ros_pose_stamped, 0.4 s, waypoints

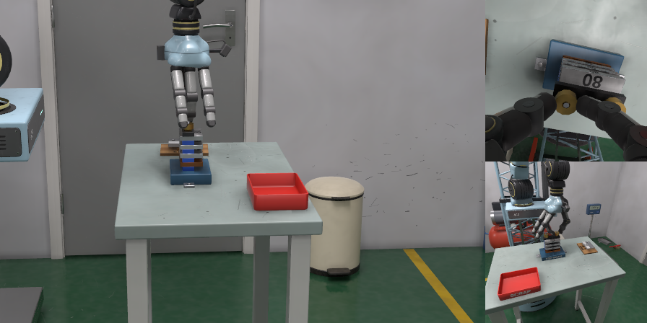R 497 126 144, 0 0 -100, 12 -99 0, 19, tips 0 -22 175, 30 111 168, 0 20 177, -30 112 168. Camera 361 -1657 533, 14 95 -27, 99 -14 1
pose: {position: {x: 0.4970, y: 0.1264, z: 0.1439}, orientation: {x: 0.998, y: 0.061, z: 0.001, w: 0.002}}
gripper: {position: 0.0193}
thumb: {thumb_x: 0.0000, thumb_y: -0.0224, thumb_z: 0.1750}
index: {index_x: 0.0303, index_y: 0.1114, index_z: 0.1678}
middle: {middle_x: 0.0000, middle_y: 0.0202, middle_z: 0.1769}
ring: {ring_x: -0.0303, ring_y: 0.1116, ring_z: 0.1677}

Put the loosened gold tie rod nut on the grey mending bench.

pose: {position: {x: 0.4970, y: 0.1264, z: 0.1459}, orientation: {x: 0.913, y: 0.409, z: 0.001, w: 0.002}}
gripper: {position: 0.0049}
thumb: {thumb_x: 0.0000, thumb_y: -0.0146, thumb_z: 0.1723}
index: {index_x: 0.0303, index_y: 0.1069, index_z: 0.1707}
middle: {middle_x: 0.0000, middle_y: 0.0076, middle_z: 0.1723}
ring: {ring_x: -0.0303, ring_y: 0.1015, ring_z: 0.1741}
